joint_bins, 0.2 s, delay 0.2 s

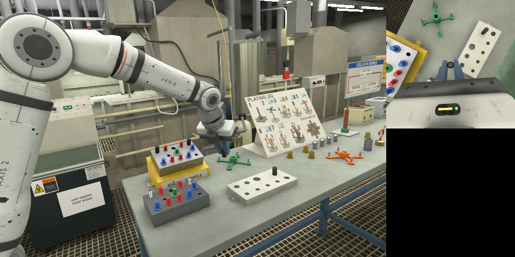R joints 7 18 97 14 39 150, 669 -64 146, 46 12 -88, 25 -97 0, 15. Torso joints 385. Base. Camera 139 -493 415, 66 71 -26, 71 -70 -9

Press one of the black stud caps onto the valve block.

121 114 152 135 121 115 0 128 128 128 128
